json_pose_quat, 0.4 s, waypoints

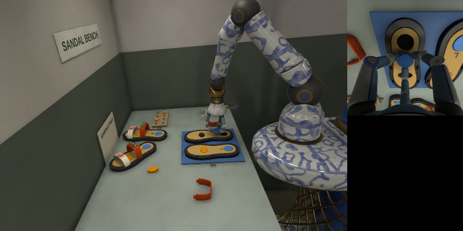R 327 -247 56, 0 0 -100, 50 86 0, 34, tips 0 -24 146, 22 12 146, -23 13 146. Base. Camera 456 746 638, 7 -89 -44, -100 -4 -9
{"arm": {"position": [0.327, -0.247, 0.056], "rotation": [0.001, 0.260, 0.966, 0.000], "gripper": 0.034, "thumb": [0.000, -0.024, 0.146], "index": [0.022, 0.012, 0.146], "middle": [-0.023, 0.013, 0.146]}, "base": [0.000, 0.000, 0.000]}

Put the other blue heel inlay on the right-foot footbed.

{"arm": {"position": [0.328, -0.247, 0.056], "gripper": 0.019, "thumb": [0.001, -0.017, 0.143], "index": [0.012, 0.006, 0.141], "middle": [-0.017, 0.009, 0.143]}, "base": [-0.034, 0.000, -0.001]}
